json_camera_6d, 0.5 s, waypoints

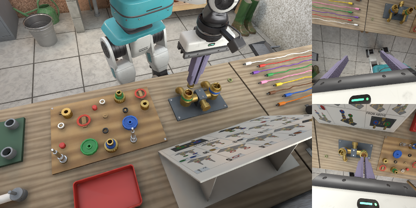R 115 -76 575, -6 56 83, -95 23 -22, 5. L 306 -468 638, -6 56 83, -82 45 -36, 128. Base. Camera 1429, 6 -56 -83
{"right": {"position": [0.115, -0.076, 0.575], "rotation": [0.314, 0.800, -0.512, -0.948, 0.228, -0.224], "gripper": 0.005}, "left": {"position": [0.306, -0.468, 0.638], "rotation": [0.568, 0.701, -0.432, -0.821, 0.446, -0.356], "gripper": 0.128}, "base": [0.000, 0.000, 0.000]}

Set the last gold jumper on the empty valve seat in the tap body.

{"right": {"position": [0.115, -0.070, 0.583], "rotation": [0.313, 0.798, -0.515, -0.948, 0.229, -0.221], "gripper": 0.000}, "left": {"position": [0.306, -0.468, 0.638], "rotation": [0.568, 0.701, -0.431, -0.821, 0.446, -0.357], "gripper": 0.128}, "base": [0.000, 0.000, 0.000]}
